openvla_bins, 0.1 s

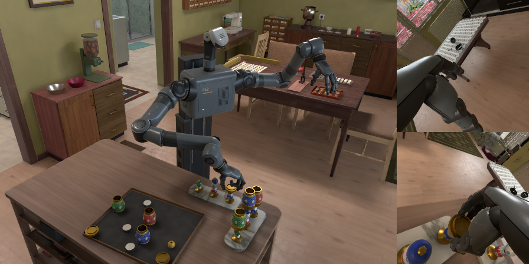R 150 254 1436, -3 87 49, 99 -4 12, 47, tips 17 15 123, 26 78 125, 6 79 125, -13 41 63. L 643 -235 1626, -2 87 49, -49 -43 76, 96, tips 17 13 122, 29 -106 123, 6 -107 125, -18 -107 121. Camera 1020, 2 -87 -49

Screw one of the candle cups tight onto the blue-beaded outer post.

128 128 128 127 160 146 84 128 128 128 128 128 128 128 128 128 128 128 127 128 128 128 128 128 128 255 128 128 128 128 128 128 128 128 128 128 128 128
